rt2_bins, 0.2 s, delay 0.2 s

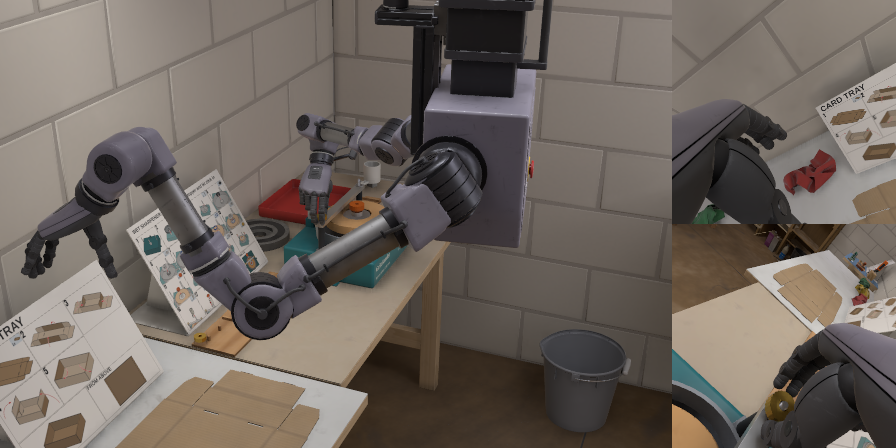R 448 -560 184, 0 0 -100, 1 100 0, 33, tips 15 23 124, 23 71 126, 5 71 125, -11 40 66, -27 38 59. L 593 425 527, 0 0 -100, -100 0 0, 96, tips 15 12 123, 26 -105 124, 5 -106 125, -16 -106 122, -40 -102 103. Base. Camera -112 1562 1202, 22 -88 -43, -97 -23 -1

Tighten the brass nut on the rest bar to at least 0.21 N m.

0 128 128 128 128 128 128 191 128 126 128 129 127 128 128 127 128 128 128 128 128 128 128 128 128 128 128 128 128 0 128 128 128 128 128 128 128 128 128 128 128 128 128 128 128 128 128 128
